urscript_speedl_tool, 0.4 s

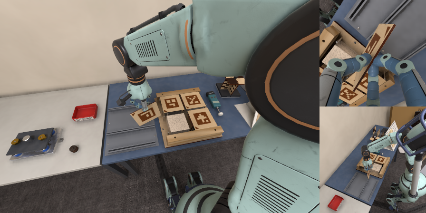R -74 415 314, 3 100 -3, -42 4 91, 0, tips 0 -10 147, 5 4 146, -6 4 146. Base. Head -12 53. Camera 627, 0 79 61, 100 0 0

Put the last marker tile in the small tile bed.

speedl(in_tool([-0.031, -0.021, -0.003, 0.26, -0.43, -0.52]), a=5)
rq_move(255)
set_thumb([0.000, 0.000, 0.000])
set_index([0.000, 0.000, 0.000])
set_middle([0.000, 0.000, 0.000])
set_base([0.000, 0.000, 0.000])
set_head([0.00, 0.00])
